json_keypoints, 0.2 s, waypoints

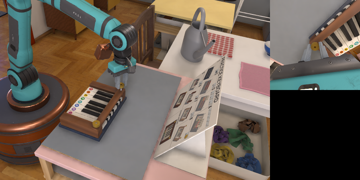R 775 -33 105, 0 0 -100, -39 -92 0, 27. Camera 1153 -713 731, -32 70 -64, 88 47 8
{"arm": {"points": [775.0, -33.3, 225.2, 783.6, -11.5, 105.2, 765.5, -54.7, 105.2]}}

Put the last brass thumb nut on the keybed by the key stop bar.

{"arm": {"points": [775.5, -33.6, 220.2, 778.9, -24.1, 100.2, 771.1, -42.7, 100.2]}}
